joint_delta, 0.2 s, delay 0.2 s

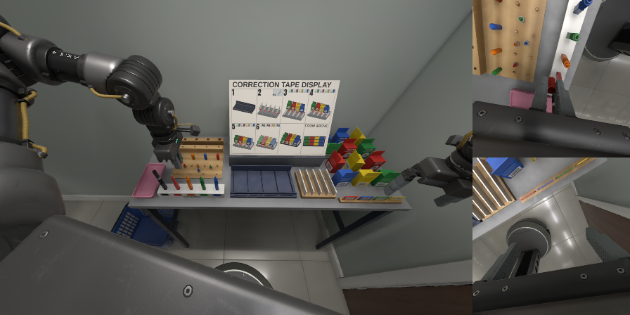R joints -39 135 32 120 -59 21 153, 445 -386 210, 0 0 -100, 0 -100 0, 110. L joints 120 48 -118 134 -73 10 98, 402 310 165, 1 0 -100, -96 -26 -1, 12. Torso joints 754. Camera 125 21 597, 63 18 -76, 27 -96 0

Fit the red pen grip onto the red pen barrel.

R500500500500500500500500 L521549491563486499512488
